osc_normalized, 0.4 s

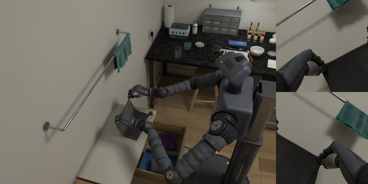R 676 -51 295, 75 18 -63, 64 1 77, 0, tips 13 43 124, 22 51 126, 3 51 126, -13 47 122, -27 49 110. L 674 158 296, 76 -17 -63, -64 -1 -77, 0, tips 16 -41 125, 21 -54 126, 4 -50 127, -13 -47 122, -28 -49 109. Base. Camera 159 1063 1458, 28 -68 -68, -94 -33 -6

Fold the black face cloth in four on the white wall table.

[0.172, 0.004, -0.155, 0.000, 0.000, 0.000, 1.00, 0.000, 0.000, 0.000, 0.000, 0.000, 0.000, 0.000, 0.000, 0.000, 0.000, 0.000, 0.000, 0.000, 0.000, 0.000, 0.172, 0.001, -0.156, 0.000, 0.000, 0.000, 1.00, 0.000, 0.000, 0.000, 0.000, 0.000, 0.000, 0.000, 0.000, 0.000, 0.000, 0.000, 0.000, 0.000, 0.000, 0.000, 0.000, 0.000, 0.000]
